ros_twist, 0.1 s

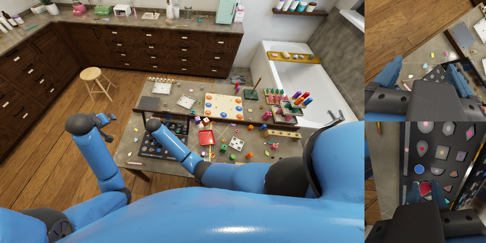R 444 65 87, 0 0 -100, 100 4 0, 26. L 505 302 306, 55 11 -83, 41 -90 15, 94. Base. Camera 98 -13 864, 53 -10 -84, -18 -98 0

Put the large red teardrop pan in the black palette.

right_twist: {linear: {x: 0.012, y: 0.188, z: -0.061}, angular: {x: 0.00, y: 0.00, z: 0.43}}
right_gripper: {position: 0.022}
left_twist: {linear: {x: 0.000, y: 0.000, z: 0.000}, angular: {x: 0.00, y: 0.00, z: 0.00}}
left_gripper: {position: 0.094}
cmd_vel: {linear: {x: 0.000, y: 0.000}, angular: {z: 0.00}}
